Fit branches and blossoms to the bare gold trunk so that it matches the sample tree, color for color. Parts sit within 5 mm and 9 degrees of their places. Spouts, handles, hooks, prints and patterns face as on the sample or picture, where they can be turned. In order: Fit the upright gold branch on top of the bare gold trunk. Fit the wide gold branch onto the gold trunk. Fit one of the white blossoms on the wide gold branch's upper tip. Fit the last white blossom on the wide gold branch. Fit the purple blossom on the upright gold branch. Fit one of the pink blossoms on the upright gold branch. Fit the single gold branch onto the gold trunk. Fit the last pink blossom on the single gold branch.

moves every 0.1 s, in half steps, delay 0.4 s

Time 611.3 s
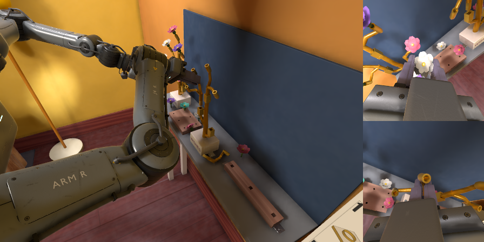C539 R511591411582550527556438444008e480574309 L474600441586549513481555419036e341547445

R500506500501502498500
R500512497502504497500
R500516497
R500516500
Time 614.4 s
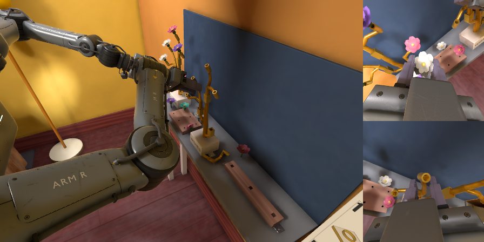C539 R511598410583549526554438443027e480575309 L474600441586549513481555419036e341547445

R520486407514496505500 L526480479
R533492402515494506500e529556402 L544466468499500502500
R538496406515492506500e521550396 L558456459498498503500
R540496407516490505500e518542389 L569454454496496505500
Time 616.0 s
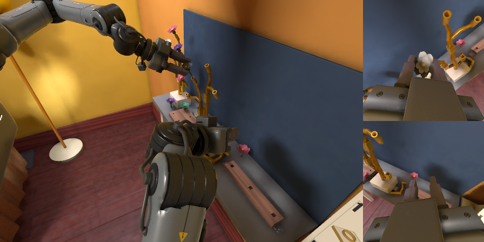C539 R528590339564544563577468445027e480603232 L502578411587548513481555419036e381533448

R536500422505490504500
R527500440503494502500
R517500460502496501500
R509498482502498501500
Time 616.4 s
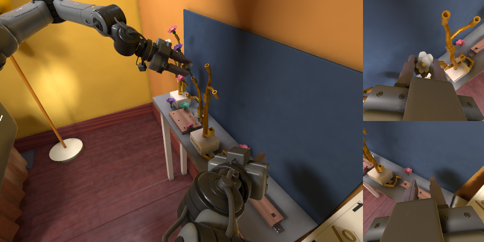C539 R537590318554542573584474452027e473595208 L502578411587548512481555419036e382533448

R504500495
hold
hold
L502506501502502497500
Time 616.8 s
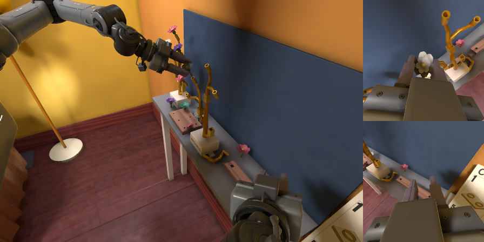C539 R542590306550541576586477456027e467589197 L502578411587548512481555419036e382533448

L503514502
L503516502501500498500
L506512502501500498500
L509512504
L508510506
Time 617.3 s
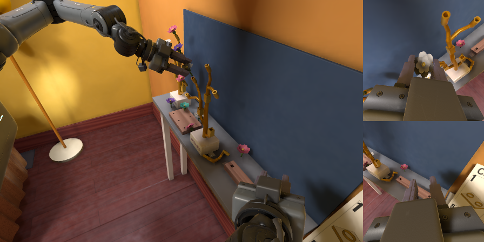C539 R542590306550541576586477455027e467588196 L502579411587547512481556419036e381534449

L505510504
hold
hold
L500504500499500502497
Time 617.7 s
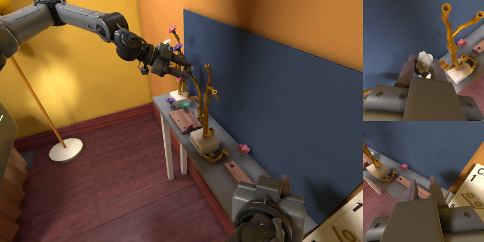C539 R542590306550541576586477455027e467588196 L504581412588546513482557420036e382535449

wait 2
L505504504
L510506510
L513510512
L513514510
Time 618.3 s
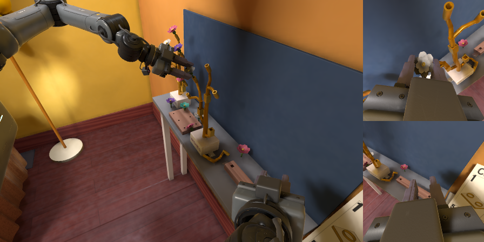C539 R542590306550541576586477455027e467588196 L504582412588546513482557420036e382536449

L508514506500500500497
L503508502500500500497
L502506501500500500497
hold
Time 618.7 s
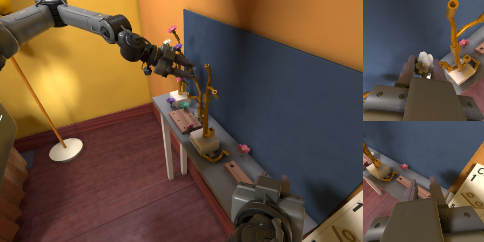C539 R542590306550541576586477455027e467588196 L506583414588546512482557420035e382536449

L502504501500500503497
hold
hold
L496504495498496499500e501494498
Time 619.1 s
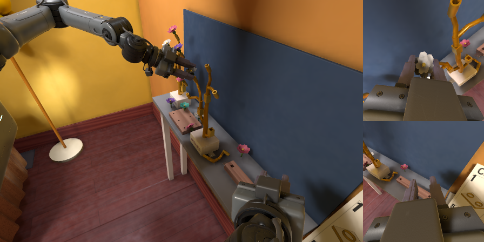C539 R542590306550541576586477455027e467588196 L507583414588546512482557420034e383537449

L491502488496494499530
L494502488
hold
L501502498500500500500
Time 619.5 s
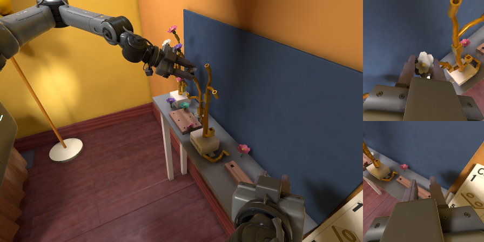C539 R542590306550541576586477455027e467588196 L506584414588546514483557419034e383536449

hold
hold
hold
hold
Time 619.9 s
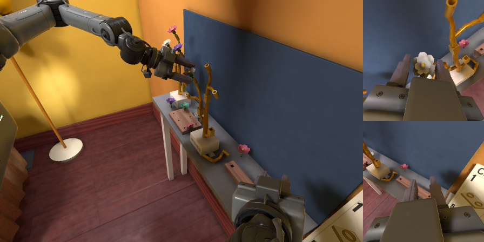C539 R542590306550541576586477455027e467588196 L506584412588546514484556418060e384536448

L485492496
L468486496
L450494497494496501500
L442510501487492500500
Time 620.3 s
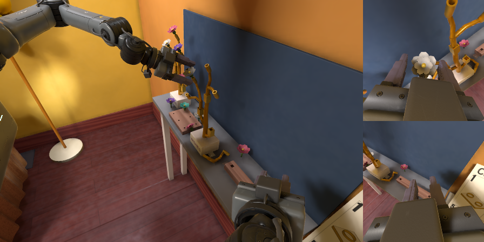C539 R542590306550541576586477455027e467588196 L506584413588546514484556418064e384536448

L458544513481488498500
L478580526474484498500
L493596530471482498500e489534502
L499596532472482497500e499530502
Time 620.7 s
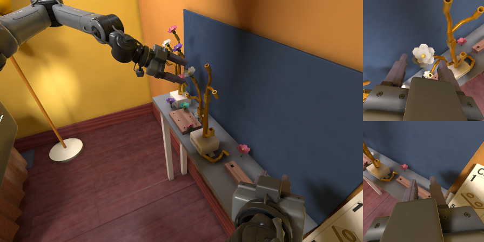C539 R542590306550541576587477455027e467588196 L497582412587547515485553416064e378536449

L503596532472484497500
L506598532472484497500
L510594533474484495500
L513594532475486494500
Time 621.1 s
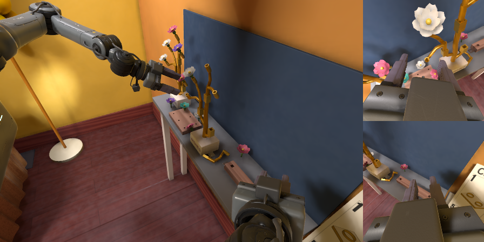C539 R542590306550541576586477455027e467588196 L493600418586549516497536407064e371543450

L519594532476486495500e538538493
L526590532478486496500e549532492
L541572526484490495500
L550554520491496498500
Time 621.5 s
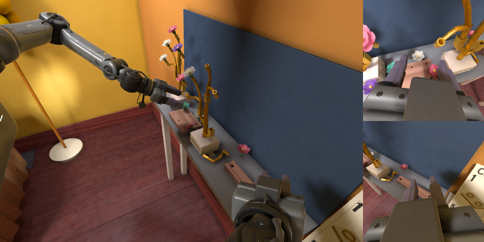C539 R542590306550541576586477455027e467589196 L495621425585550516510515402064e374551450

L545538514497498500500
L534524508
L518510503500500500500
hold
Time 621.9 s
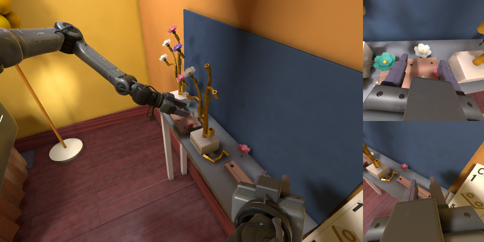C539 R542590306550541576586477455027e467589196 L503639431585550516518500402064e384560447

hold
hold
L500500500
L504504501
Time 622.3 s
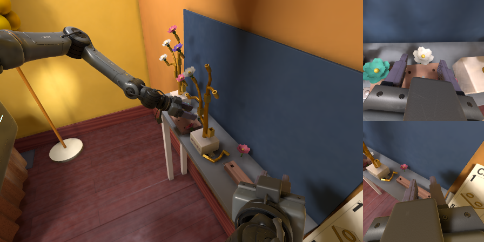C539 R542590306550541576586477455027e467589196 L509644433585550516519500402064e391564445

L513508502
L525514504
L532518507
L532518507501498498497
L524514505
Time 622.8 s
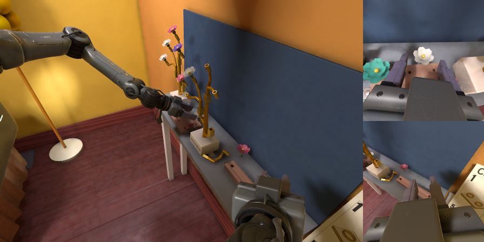C539 R542590306550541576586477455027e467589196 L509644433585550516519500402064e392564445

L513508502500500500500e518500493
L506504502500500500497
L502500501500500500500
L500500500499500502497
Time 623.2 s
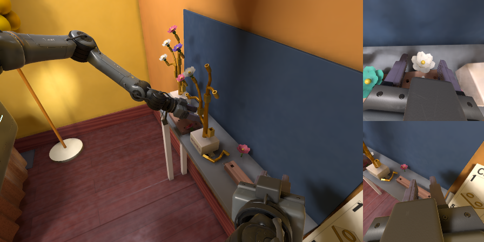C539 R542590306550541576586477455027e467589196 L516648434585549517519500402064e398567442

hold
L499500502500500500497
hold
L500500500500500500497
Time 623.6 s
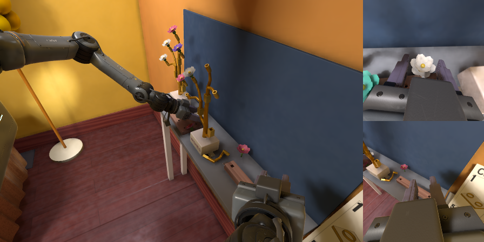C539 R542590306550541576586477455027e467588196 L517649434585549517519500402058e400567441

L500500500
L500500500500500500497
hold
L500500500500500500497
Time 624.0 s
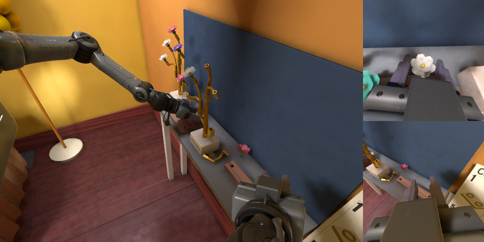C539 R542590306550541576586477455027e467588196 L517649434585550516519500402049e400567441

hold
L496492499500500500497
L491478498
L478464496501500498497
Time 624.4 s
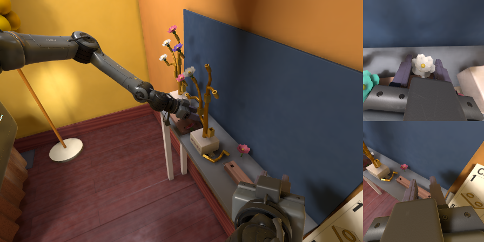C539 R542590306550541576586477455027e467588196 L517649434585550516519500402047e400567441

L460454493501502498497
L446442489500504497497
L440432487500506493497e428462523
L440428487501510488497
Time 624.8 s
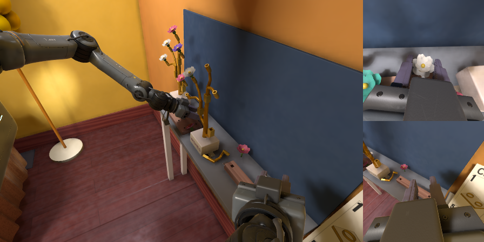C539 R542590306550541576586477455027e467588196 L516646434585550517519500402043e398566442

L447422488503516482497
L458426486505520476497
L472434484508522476497
L483442482512524477497
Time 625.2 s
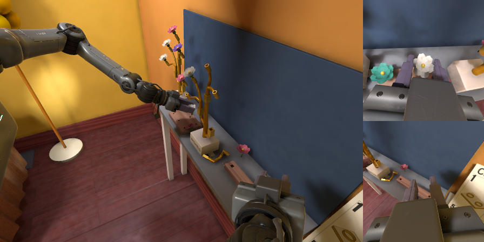C539 R542590306550541576587477455027e467588196 L505634432587547515517500401040e385559447

L492446481514524478497
L496450479516522479497
L498452476517522480500e492488501
L502456471519524484497e497490500
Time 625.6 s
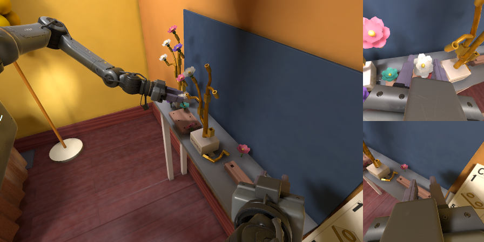C539 R542590306550541576587477455027e467588196 L495618429594533503503502400039e369555449

L504456468522524487500e497490500
L504462465524522491500
L505468464522520494497
L507478470518516496500
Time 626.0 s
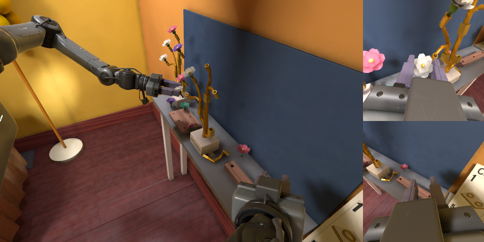C539 R542590306550541576587477455027e467589196 L494606424598518489486515402038e364554449

L510492480512512497500
L508500489508506499500
hold
hold
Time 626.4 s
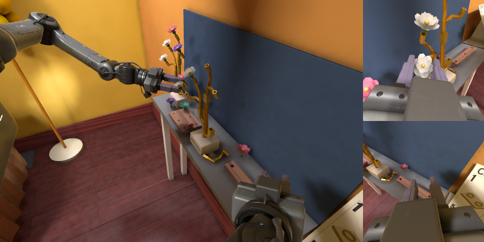C539 R542590306550541576586477455027e467588196 L495597417596513475472533410037e364551450

hold
L500500500500498503500
L500500500502496507500
L502500501503494510500
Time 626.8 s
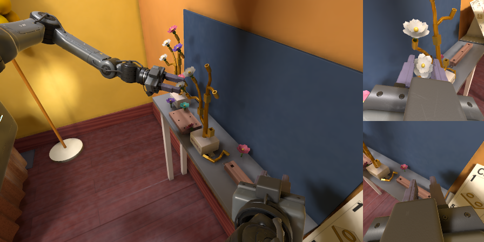C539 R542590306550541576586477455027e467588196 L496597414595514471468539414037e365551450

L502502501503492512500
L500500500503492512500
L500500500503494510500
hold
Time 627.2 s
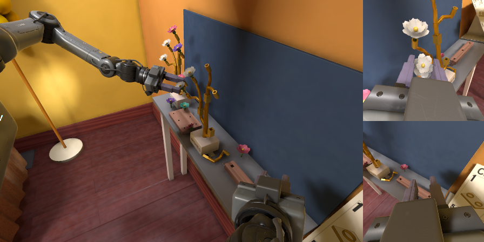C539 R542590306550541576586477455027e467588196 L496597414595517473468539414037e365550450

hold
hold
L503508502500502500500
L508514506
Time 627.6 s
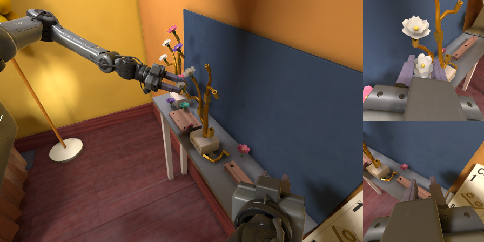C539 R542590306550541576586477455027e467588196 L496597414594525478469539413037e364549450

L509514504498502499500
L508512506
L506514509
L507514510
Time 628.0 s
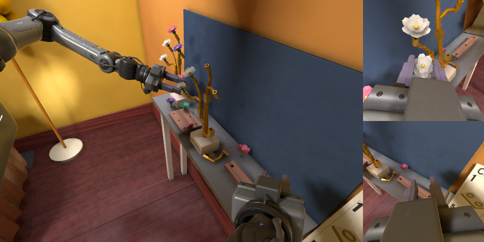C539 R542590306550541576586477455027e467588196 L497598414594525477469539413037e365549450

L509520512502500501497
L510526510
L508520506
L505512504
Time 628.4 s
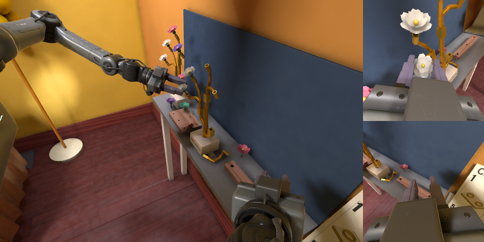C539 R542590306550541576586477455027e467588196 L498600415594524476468538413037e367550450

hold
hold
hold
hold
